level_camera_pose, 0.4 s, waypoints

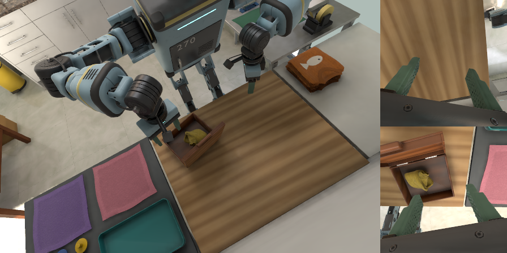R -179 547 277, -2 100 0, -75 -2 -66, 67. L 114 644 524, -1 100 -1, 1 1 100, 72. Base. Camera 817, -17 87 47, 98 19 0
R455637319498600500425498434067 L528661381499600499501501600072 B500500500

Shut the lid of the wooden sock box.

R478637317498600499425498434078 L552655390500600500502500600072
